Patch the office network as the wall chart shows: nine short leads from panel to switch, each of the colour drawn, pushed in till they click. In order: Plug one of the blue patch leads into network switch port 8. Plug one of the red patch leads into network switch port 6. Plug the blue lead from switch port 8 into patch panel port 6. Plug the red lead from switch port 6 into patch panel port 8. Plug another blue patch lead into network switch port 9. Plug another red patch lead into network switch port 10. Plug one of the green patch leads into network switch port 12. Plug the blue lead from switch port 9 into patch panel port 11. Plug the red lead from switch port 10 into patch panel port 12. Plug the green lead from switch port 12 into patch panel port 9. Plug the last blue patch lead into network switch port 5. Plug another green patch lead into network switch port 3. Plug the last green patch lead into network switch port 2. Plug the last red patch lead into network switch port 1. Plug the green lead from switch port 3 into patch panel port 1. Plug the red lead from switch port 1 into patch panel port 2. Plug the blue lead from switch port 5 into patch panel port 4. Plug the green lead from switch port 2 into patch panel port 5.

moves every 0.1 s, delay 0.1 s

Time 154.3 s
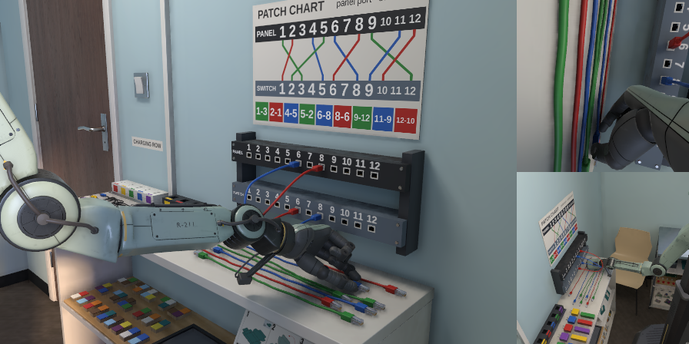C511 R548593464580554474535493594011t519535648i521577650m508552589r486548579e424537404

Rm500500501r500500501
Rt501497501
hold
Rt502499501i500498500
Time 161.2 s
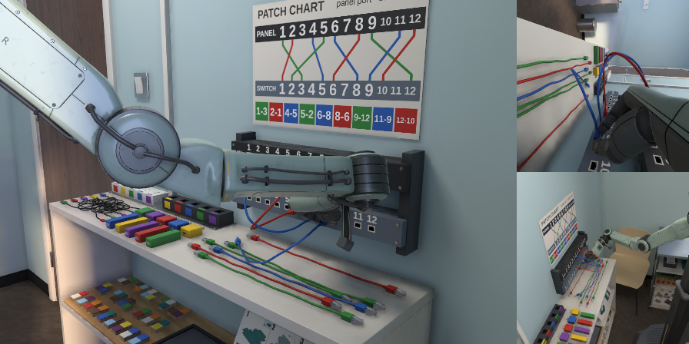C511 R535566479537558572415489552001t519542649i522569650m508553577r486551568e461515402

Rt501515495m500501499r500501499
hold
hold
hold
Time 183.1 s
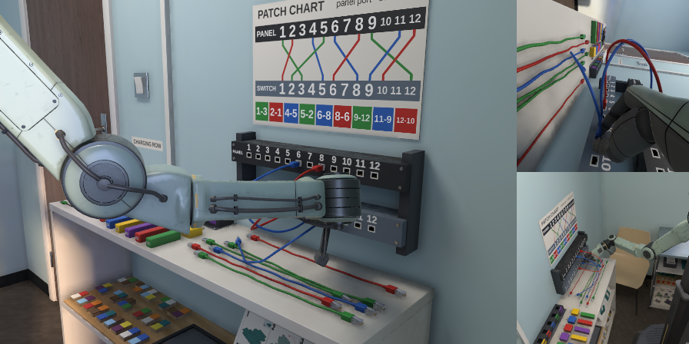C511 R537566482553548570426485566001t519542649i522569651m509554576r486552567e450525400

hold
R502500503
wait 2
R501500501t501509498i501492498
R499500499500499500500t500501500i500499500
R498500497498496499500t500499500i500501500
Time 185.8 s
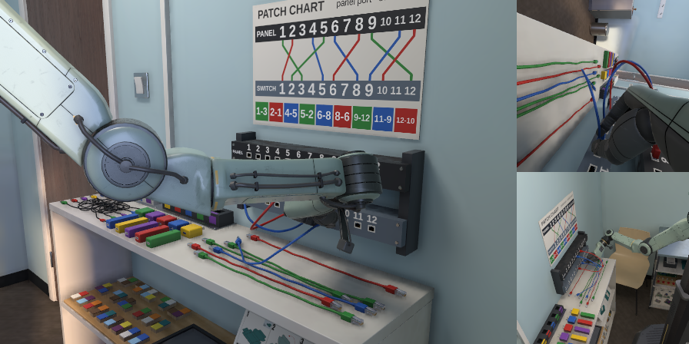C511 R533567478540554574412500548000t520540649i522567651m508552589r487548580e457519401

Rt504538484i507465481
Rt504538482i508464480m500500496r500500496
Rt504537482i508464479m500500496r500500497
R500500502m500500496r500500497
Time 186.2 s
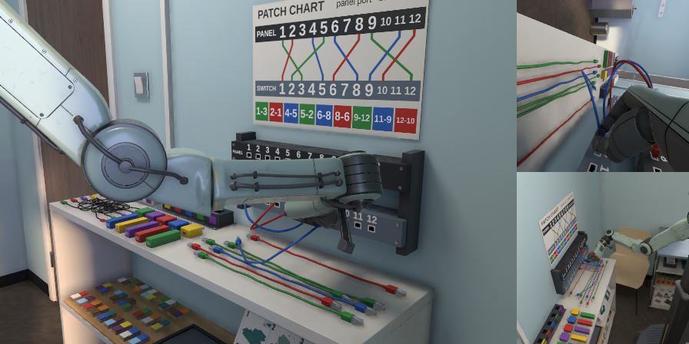C511 R534567477541554574412500548000t521545648i522563650m508552584r487548575e457520401

R501500504t504537482m500500496r500501497
R503500506i508463479m500500496r500501497
R506500509
R508500511m500501497r500501497
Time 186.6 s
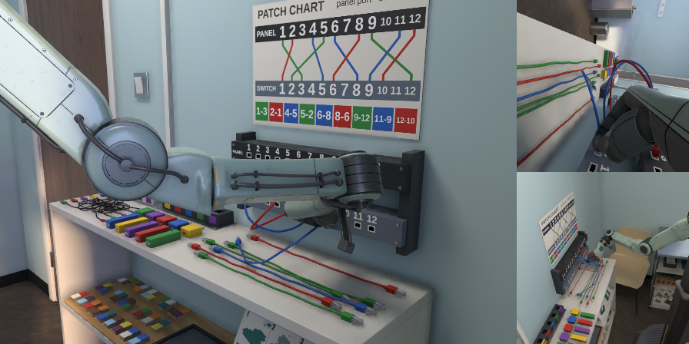C511 R534567478540554573412500548000t521546648i522564650m508552579r487549571e458518401

R510500513
R511500514
R513501516m500501498r500501498
R514501517
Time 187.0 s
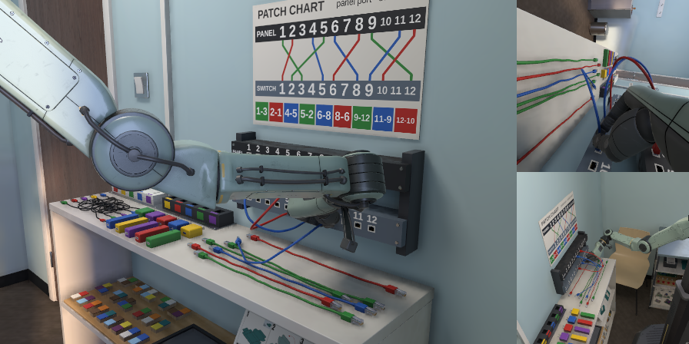C511 R535567479540555573412499548000t523549647i522565650m508553577r487550569e461516402

R513501517
hold
hold
R506501509t501529486i507464481m500500501r500500501
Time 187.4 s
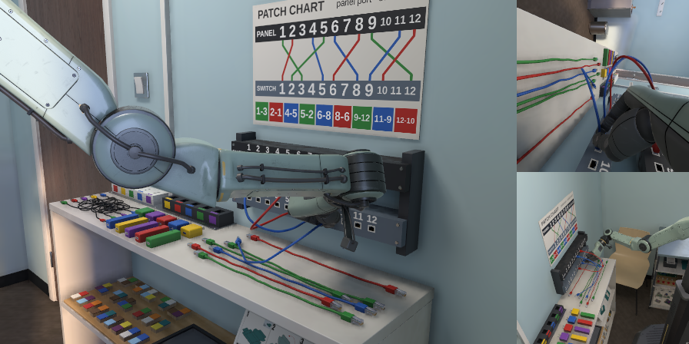C511 R535566479540555573413499549000t523550646i522566651m508554575r486551567e461516402

R501500502500500500500t498512495i503481491m500499506r500499505
R500499499t497495501i500503499m500499510r500499508
R499497498t497488502i499511500m500499511r500500509
R497491496501498499500t497486502i499512500r500499507
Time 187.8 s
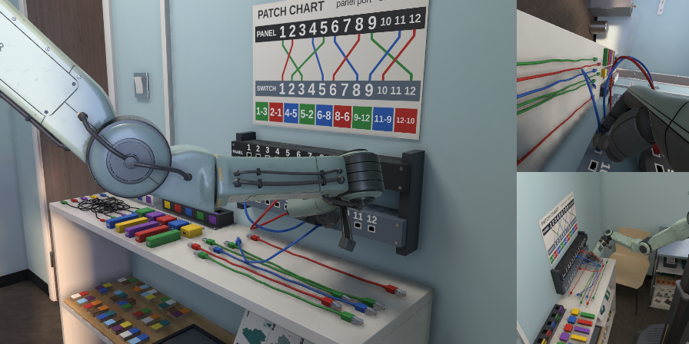C511 R535567479541555573413499549000t522548647i522567650m508553583r487550573e458519401

R497486491t497487501i499510500m500499504r500498505
R497484488t498495500i499503500m500500502
R497484489t500501500i500499500
R497486492
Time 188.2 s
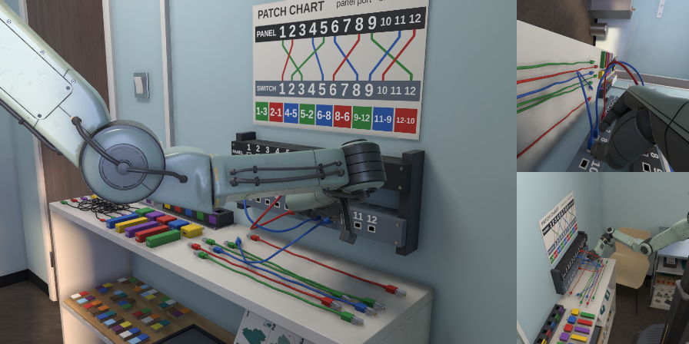C511 R534560474540555573412500548012t519534648i521577650m508552589r487548580e456521399

R498490494
R498495498
hold
hold
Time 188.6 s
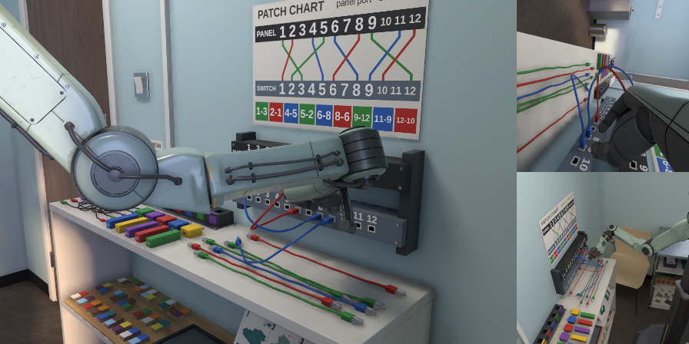C511 R533557472540555574412500548009t519536649i521576650m508553589r487548580e455522398

hold
hold
R500499499e500503500
Re500507500
R500500500e501510500
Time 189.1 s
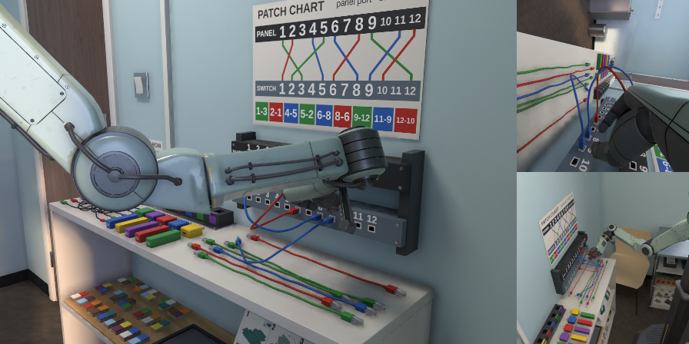C511 R533557472540555574412500548009t519536649i521576650m508553589r487548580e455523398

Re501509500
hold
hold
R500500500
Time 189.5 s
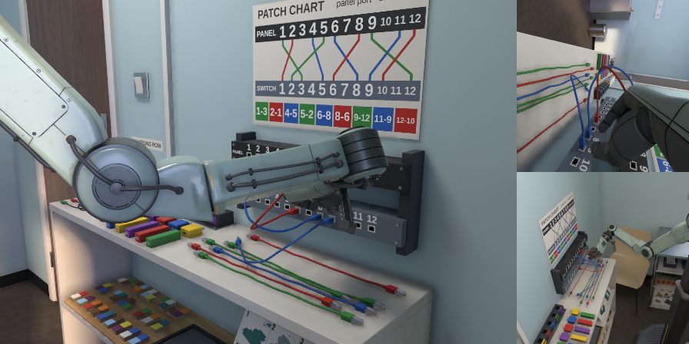C511 R533557472540555574412500548009t519536649i521576650m508553589r487548580e455525398

hold
hold
R504504496500502500500
R509509492501506500500
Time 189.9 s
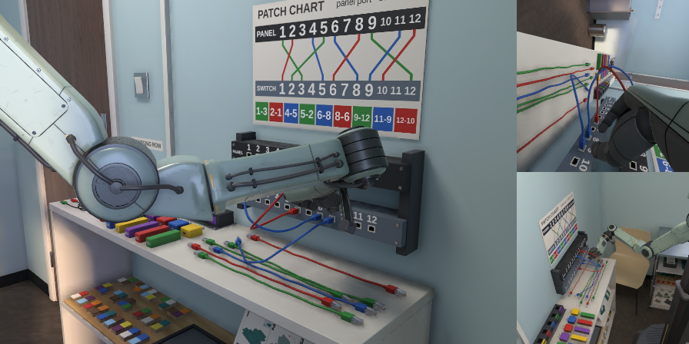C511 R534557472541555573413500549009t519536649i521576650m508553589r487548580e455525398

R515520486502514501500
R520532482502521501500
R523543481502527502500
R524548482503531502500
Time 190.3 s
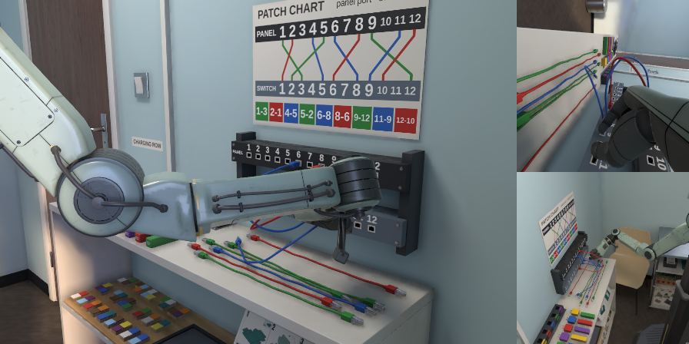C511 R543570465559554560430496572009t519536649i521576650m508553589r487548580e449531394

R524547487502529501500
R525543493501525501500
R524531502500518501500
R522520509500510500500
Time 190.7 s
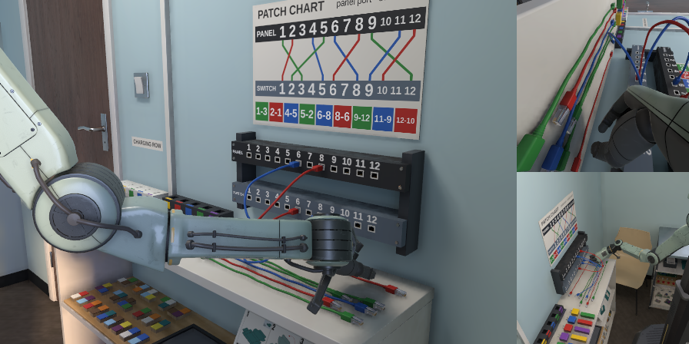C511 R554588460575555537460493591009t519536649i521576650m508553589r487548580e445533394

R517511512500504499500
R511507510
R506505506
R502504503
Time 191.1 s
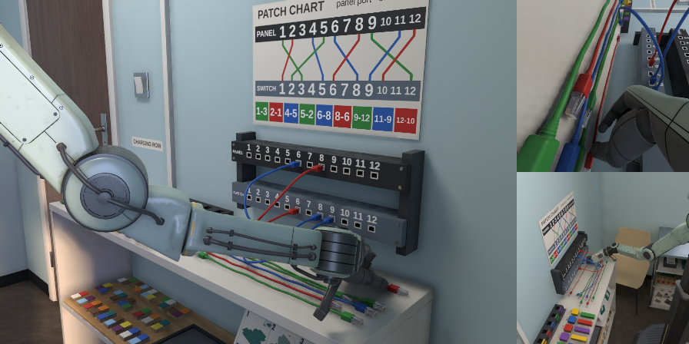C511 R560592464577554534463493593009t519536649i521576650m508553589r487548580e451528397

R497503498
R492502493
R489502489
R487502487
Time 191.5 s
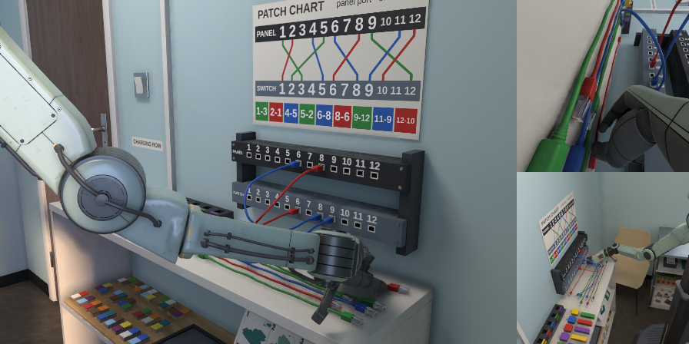C511 R557593462577554534463493593009t519537649i521576650m508553589r487548580e449530396

R489502489i500499500
R492502492
R496502496
Ri500498500
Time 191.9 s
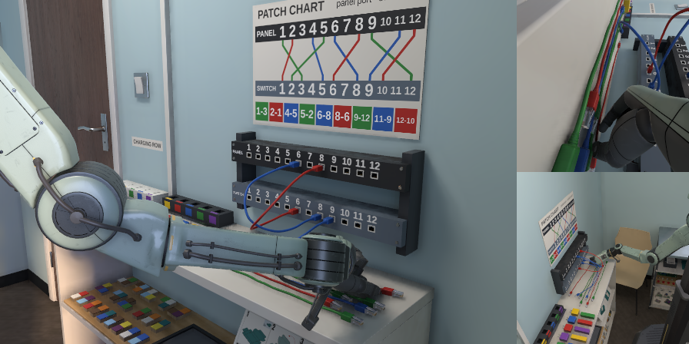C511 R554593459577554534463493593009t519537649i521577650m508553589r487548580e444534394

hold
Ri500497500
Rt501499500i500498500
R500500499t501498500i500500499
R500498500t501497500
R500493500499502501500t500498500
R499488500498504502500i500501500
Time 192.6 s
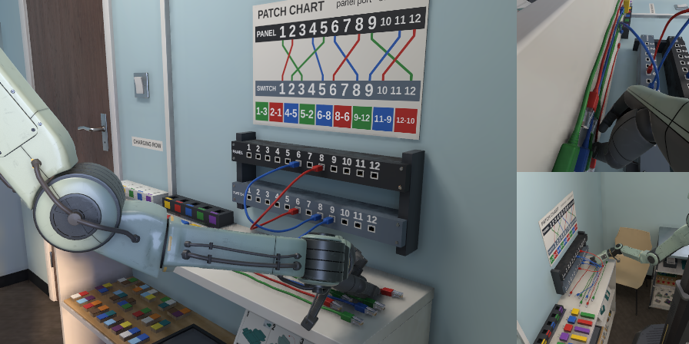C511 R554592459577554534464493593011t520534649i521576650m508553589r487548580e443534394

R496489498497509503500
R493492496495514504500
R493494496495517504500i500501500
R496496497497518502500
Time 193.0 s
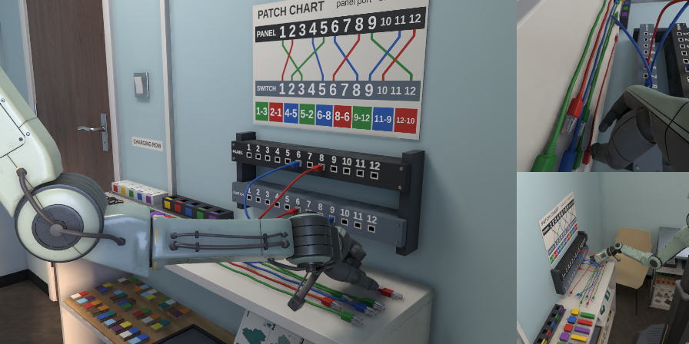C511 R552588457578560518479497598012t520534648i521577650m508553589r487548580e434539395

R498498498499518500500
R500499499499518499500
R501500500500518498500
R503499502501515497500
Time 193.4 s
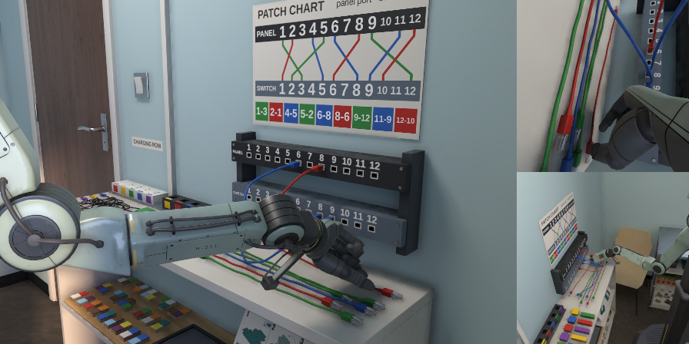C511 R552587455579560495507499600012t520534648i521578650m508553589r487548580e427542397

R505500503501513497500
R507500503502512496500
R507499503502511496500
R507499504502508496500
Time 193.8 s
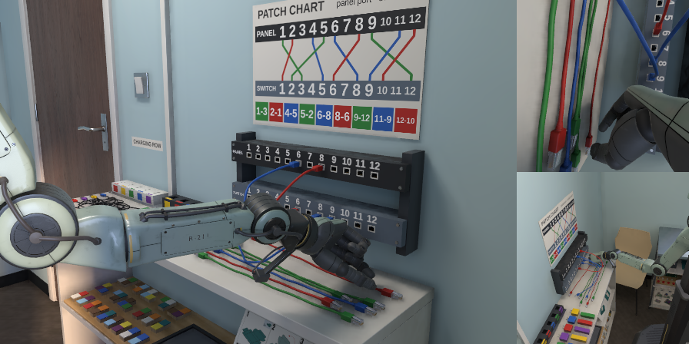C511 R554587455580557481526496596012t520534648i521578650m508553589r487548580e426541400

R507499505502506497500
R504499503
hold
hold
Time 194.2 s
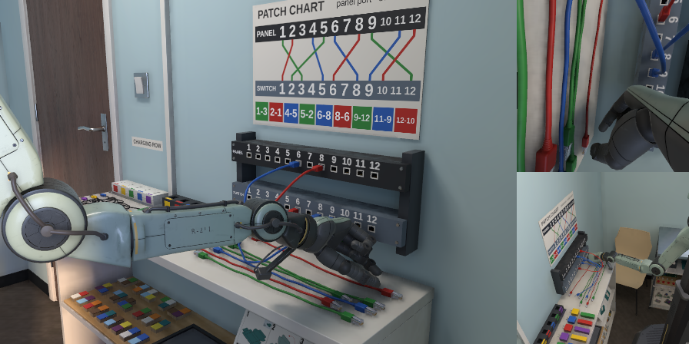C511 R557586457580554476533493594012t520534648i521578650m508553589r487548580e428540401

hold
R500500500
R501501500
R504503500
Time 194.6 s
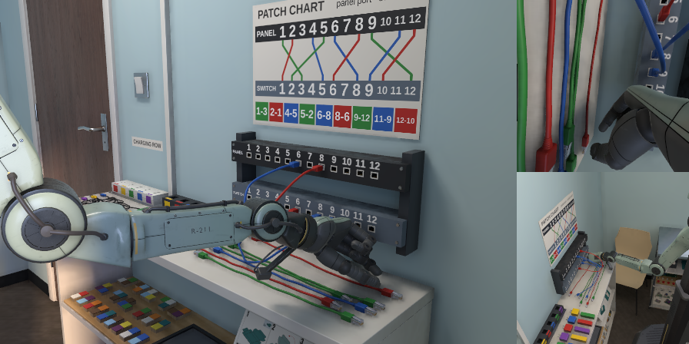C511 R557587457580555476533493594012t520534648i521578650m508553589r487548580e428540401

R508507499500499499500
R510510498
R510511498500499500500
R507510498
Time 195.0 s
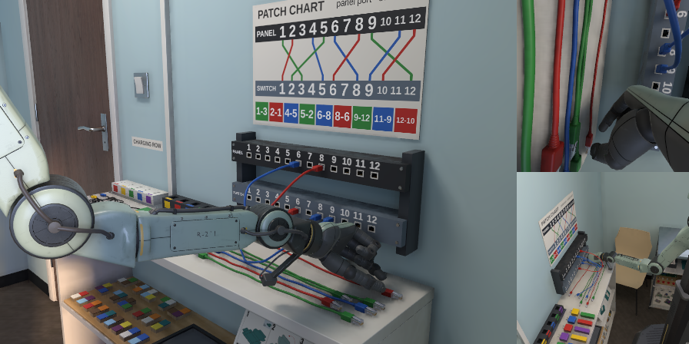C511 R560590456581554477532493594012t520534648i521578650m508553589r487548580e432538402

R503509498
R500506499
R500503500
hold
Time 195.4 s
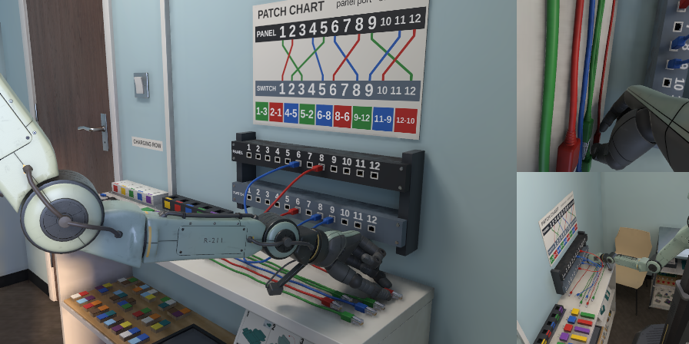C511 R561593456581554477531493595012t518534648i521578650m508553589r487548580e433538403

hold
Rt502502500i500499500
Rt501504500i500497500
hold
Rt501504500i500496500
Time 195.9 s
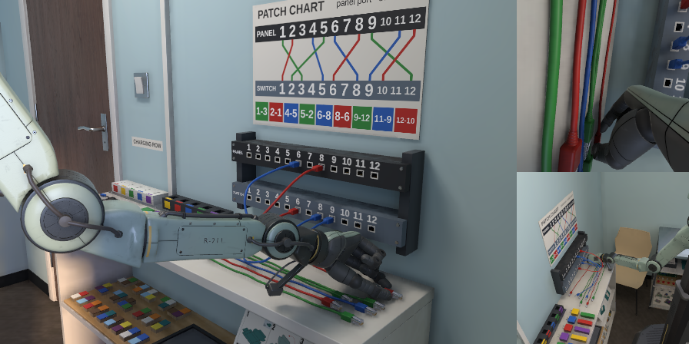C511 R561593456581554477531493595009t518536648i521576650m508553589r487548580e433538403

Rt502504500i500496500
Rt502504500
Rt502504500i500496500
Rt502503499i500498499
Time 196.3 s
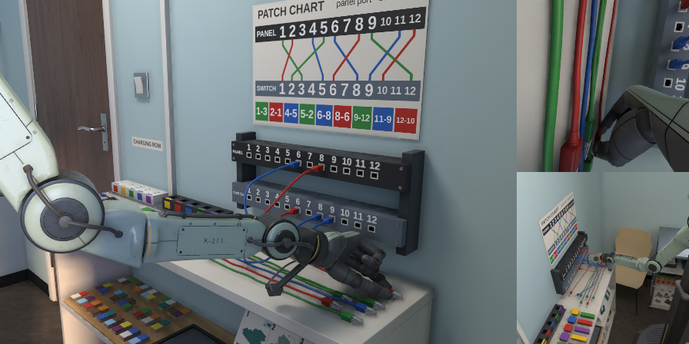C511 R561593456581554477531493595005t518539649i521573650m508553589r487548580e433538403

Rt502507498i501493498m500500497r500501497
Rt503511496i502489496m500499496r500500496
Rt503512497
Ri502489496m500500496r500500497
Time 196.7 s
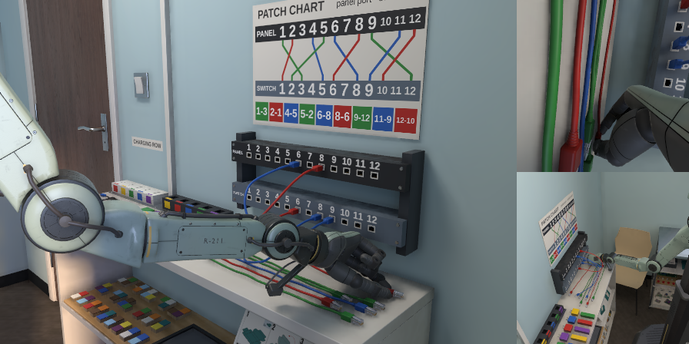C511 R561593456581554477531493595000t518542648i522570649m508552586r487548576e433538403

Rt502510497m500500496r500500497
Rt502511497m500500496r500500497
Rm500500496r500501497
Rm500500496r500501497
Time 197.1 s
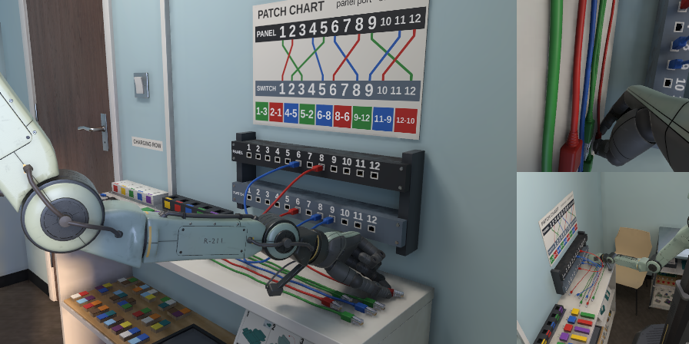C511 R561593456581554477531493595000t518542648i522570649m508552581r487549573e433538403

hold
Rm500500497r500501497
hold
Rm500501498r500501498
Rr500501498
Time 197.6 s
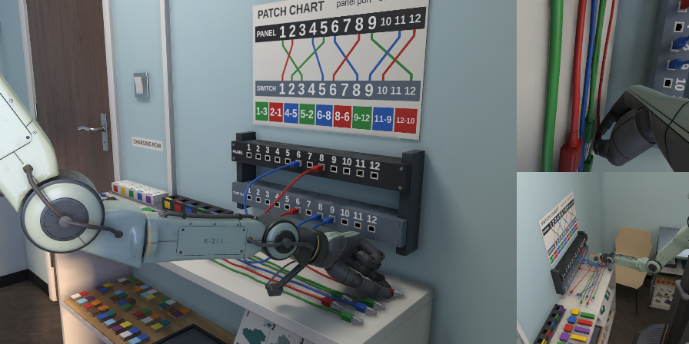C511 R561593456581554477531493595001t518542648i522570649m508553576r486551568e433538403

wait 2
R499499499
R498497498
R495492497499499501500t502509498i501492498m500501499r500501500
R491486496499497502500t501505499i500496499
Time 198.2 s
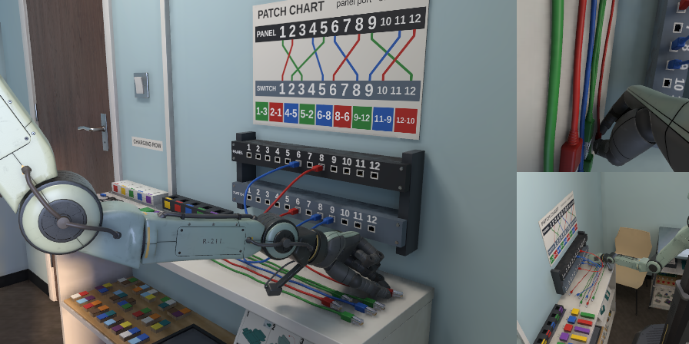C511 R561593455581554477531493595001t518541648i522570649m508553576r486551567e432539402

R487483496499494504500t501504499i500497500r500500501
R483482498498490506500t502505499i501496499m500500501
R483482502498486507500t502506498i501494498
R485483506498482507500t501508497i501492497
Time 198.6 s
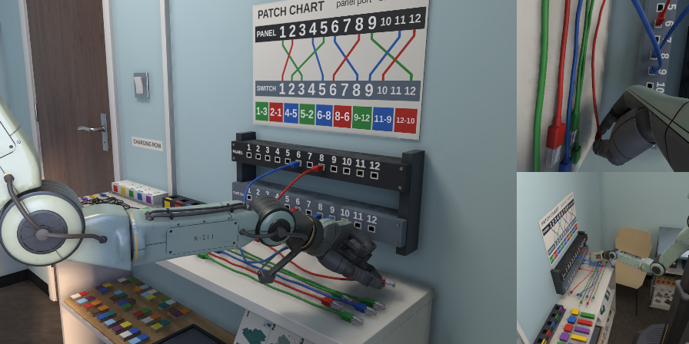C511 R554586454579559485520497598002t519541648i522571650m509554576r486551568e427541398

R486483508499479507500t501510497i501491497
R486482510500474507500t501511497i502490497m500500499r500500499
R486481512501469505500i502489497
R486479512503466502500t502511497
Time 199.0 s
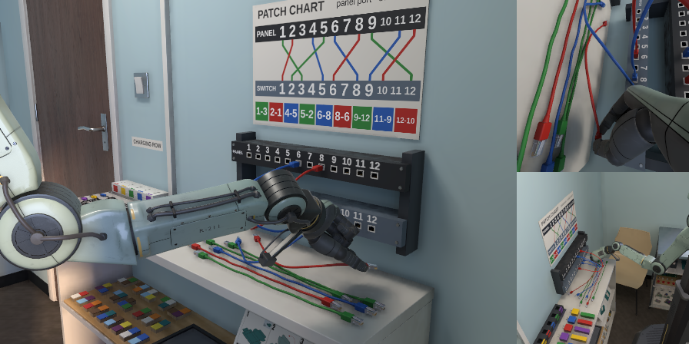C511 R547578459574566511485499599001t518542648i522570649m509554576r487551568e433539396

R485479511506464500500
R485481510509465498500t502512497
R486483510511468496500
R490487509510476496500
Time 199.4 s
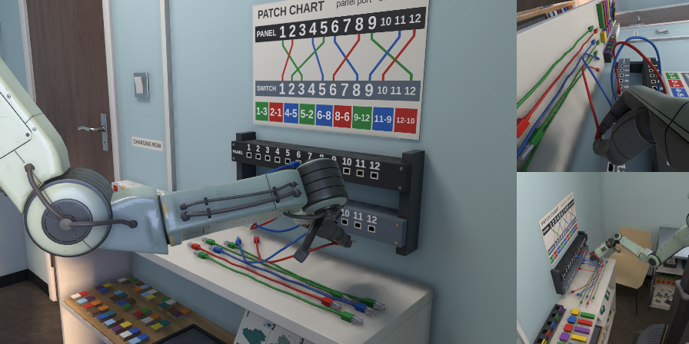C511 R540571465561563548443493582001t518542648i522570650m509554575r487551567e442535395

R495491509507485497500
R499495508504492499500
R502498505501497500500
R502500502500499500500
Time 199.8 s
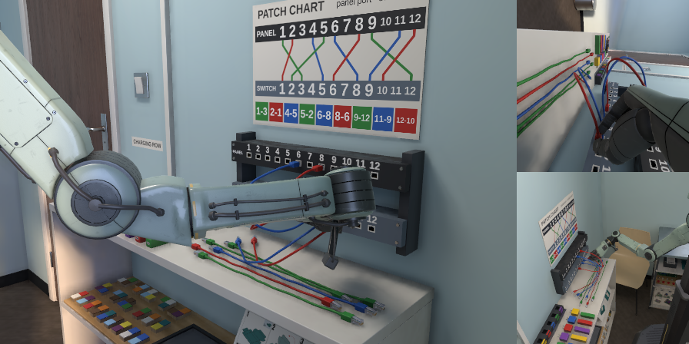C511 R537566470549553569424488563001t518542648i522570650m509554575r487551567e451529395

hold
hold
hold
hold
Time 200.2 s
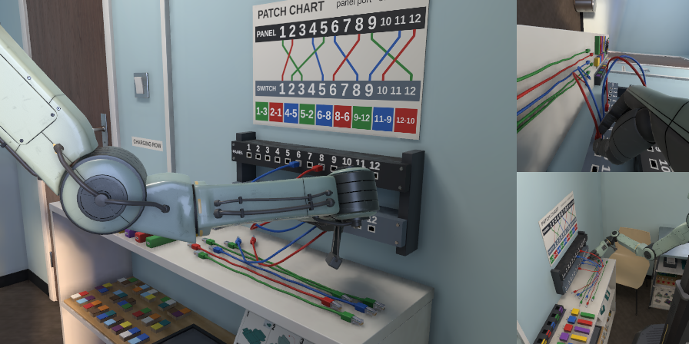C511 R537566470549553569423488563001t518542648i522570650m509554575r487551567e452528396

hold
hold
hold
hold
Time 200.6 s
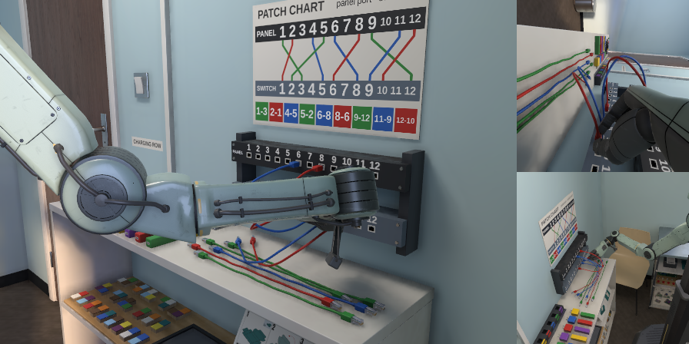C511 R537566470549553569423488563001t518542648i522570650m509554575r487551567e452528396

hold
hold
hold
hold
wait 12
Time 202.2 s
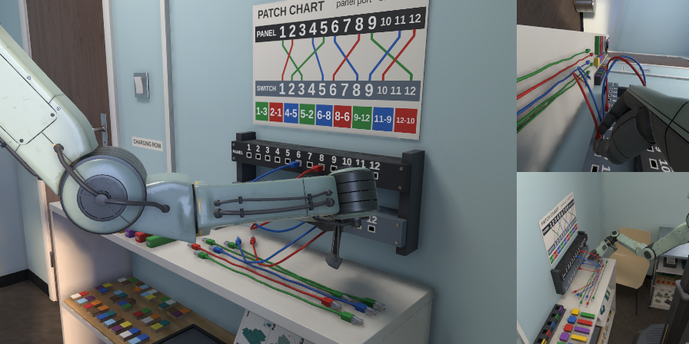C511 R537566470549553569423488563001t518542648i522570650m509554575r487551567e452528396

hold
hold
hold
hold
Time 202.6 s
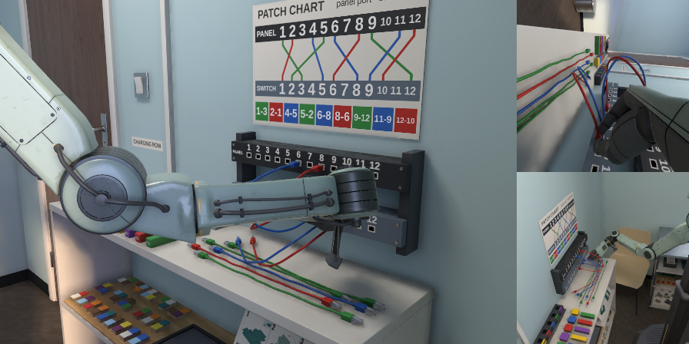C511 R537566470549553569423488563001t518542648i522570650m509554575r487551567e452528396

hold
hold
hold
hold
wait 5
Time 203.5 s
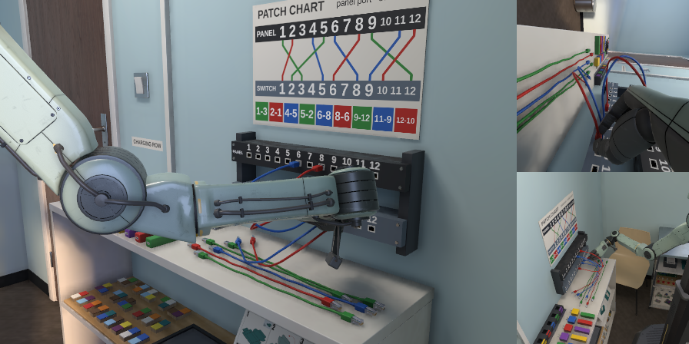C511 R537566470549553569423488563001t518542648i522570650m509554575r487551567e452528396

hold
hold
hold
hold
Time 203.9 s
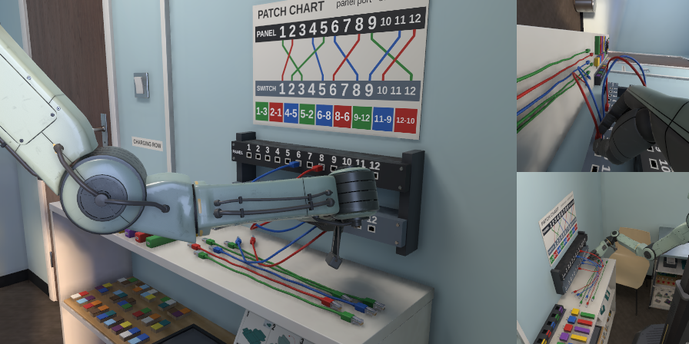C511 R537566470549553569423488563001t518542648i522570650m509554575r487551567e452528396

hold
hold
hold
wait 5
Rt503512496i501488496
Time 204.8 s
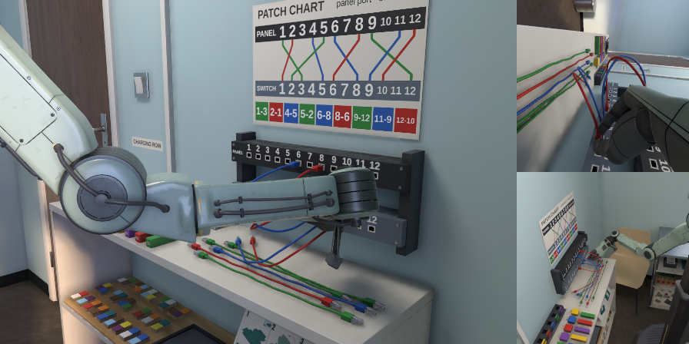C511 R537566470549553569423488563001t518542648i522570650m509554575r487551567e452528396

hold
hold
hold
hold
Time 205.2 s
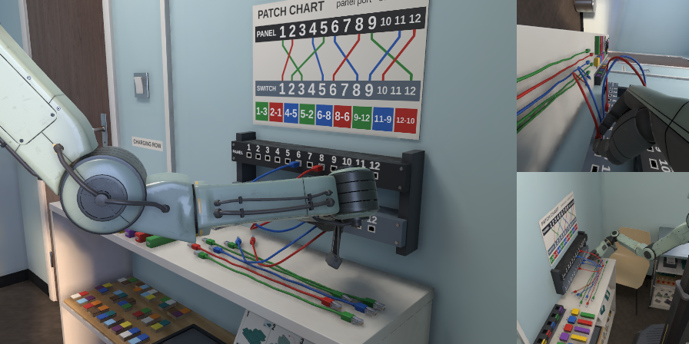C511 R537566470549553569423488563001t519542648i521570650m509554575r487551567e452528396

hold
hold
hold
hold
